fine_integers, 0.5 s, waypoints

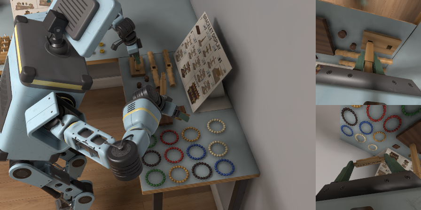R 493 -243 236, 63 7 -77, -51 79 -34, 89. L 474 277 91, 25 -4 -97, 14 99 0, 21. Base. Camera 92 -1253 1481, 21 64 -74, 96 -29 1
49282,-24340,23552,-8286,23219,-2006,8880,47388,27701,9095,2028,28742,-334,2103,0,0,0

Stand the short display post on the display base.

49272,-24355,23544,-8287,23220,-2004,8015,46610,17584,12248,1913,28831,-291,1024,-5,-7,-1
